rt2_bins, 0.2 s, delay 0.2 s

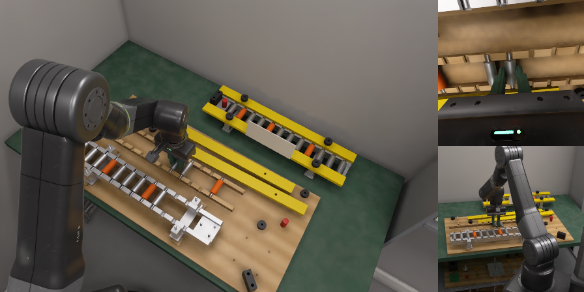R 470 -331 30, -1 0 -100, 74 67 -1, 18. Base. Camera -32 -258 905, 51 -21 -84, -28 -96 6

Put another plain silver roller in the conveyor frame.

0 124 129 145 128 128 128 255 128 128 128
